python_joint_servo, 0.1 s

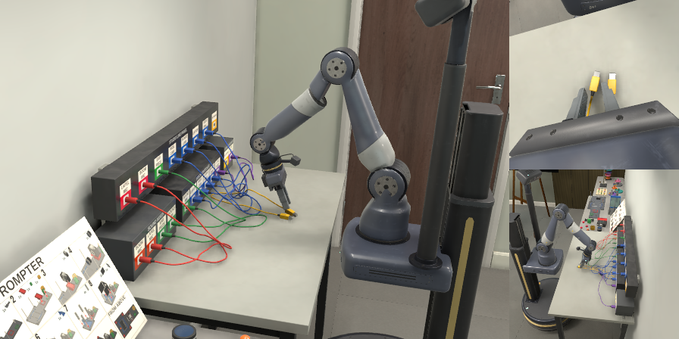R joints 6 33 101 -5 68 171, 370 -54 39, -37 -4 -93, -10 99 -1, 29. Torso joints 422. Base. Camera 92 1609 758, 21 -92 -34, -97 -24 3
arm.servo_j([0.113, 0.574, 1.756, -0.092, 1.190, 2.979])
arm.gripper.move(0.029)
torso.move(0.422)
base.move(0.000, 0.000, 0.000)

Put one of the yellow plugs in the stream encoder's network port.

arm.servo_j([0.120, 0.580, 1.768, -0.092, 1.173, 2.982])
